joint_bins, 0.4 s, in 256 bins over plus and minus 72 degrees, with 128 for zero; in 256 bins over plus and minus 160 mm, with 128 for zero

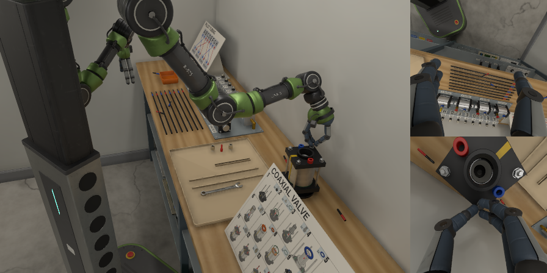R joints 28 27 73 -31 -76 -126, 574 -547 1053, -1 2 -100, -16 99 2, 0, tips 0 -9 145, 12 9 147, -12 7 146. L joints 7 -6 131 -34 -99 -135, 413 320 1136, 0 0 -100, 42 91 0, 126, tips 0 75 145, 12 -74 147, -12 -74 147. Torso joints 830. Base. Camera -518 -900 1780, 65 52 -55, 63 -78 1

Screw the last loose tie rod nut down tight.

124 139 109 104 100 189 2 128 128 128 128 128 128 128 130 129 128 129 127 128 128 128 255 128 128 128 128 128 128 128 128 128 128 128 128 128
